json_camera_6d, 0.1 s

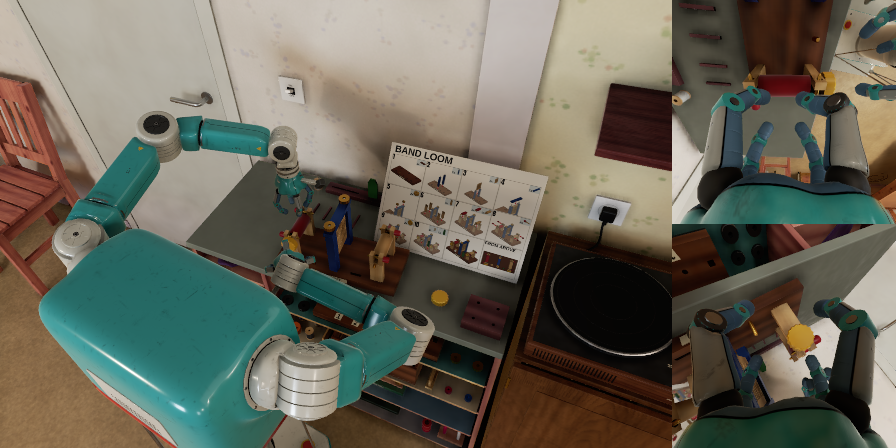R -122 104 1326, -9 -3 100, -21 -98 -4, 84, tips 0 -48 123, 48 0 123, 0 49 123, -48 0 123. L -112 -47 1366, 8 69 72, 40 64 -66, 40, tips 0 26 123, 29 0 124, 0 -27 123, -28 0 124. Base. Camera 1125, -8 -69 -72
{"right": {"position": [-0.122, 0.104, 1.326], "rotation": [-0.974, 0.211, -0.080, -0.208, -0.977, -0.044], "gripper": 0.084, "thumb": [0.000, -0.048, 0.123], "index": [0.048, 0.000, 0.123], "middle": [0.000, 0.049, 0.123], "ring": [-0.048, 0.000, 0.123]}, "left": {"position": [-0.112, -0.047, 1.366], "rotation": [0.915, -0.339, 0.221, 0.396, 0.640, -0.659], "gripper": 0.040, "thumb": [0.000, 0.026, 0.123], "index": [0.029, 0.000, 0.124], "middle": [0.000, -0.027, 0.123], "ring": [-0.028, 0.000, 0.124]}, "base": [0.000, 0.000, 0.000]}

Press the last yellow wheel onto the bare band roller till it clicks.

{"right": {"position": [-0.079, 0.123, 1.304], "rotation": [-0.974, 0.211, -0.079, -0.208, -0.977, -0.042], "gripper": 0.084, "thumb": [0.000, -0.048, 0.123], "index": [0.049, 0.000, 0.123], "middle": [0.000, 0.049, 0.123], "ring": [-0.048, 0.000, 0.123]}, "left": {"position": [-0.115, -0.078, 1.333], "rotation": [0.914, -0.338, 0.222, 0.396, 0.639, -0.659], "gripper": 0.039, "thumb": [0.000, 0.026, 0.123], "index": [0.027, 0.000, 0.123], "middle": [0.000, -0.027, 0.123], "ring": [-0.026, 0.000, 0.123]}, "base": [0.000, 0.000, 0.000]}
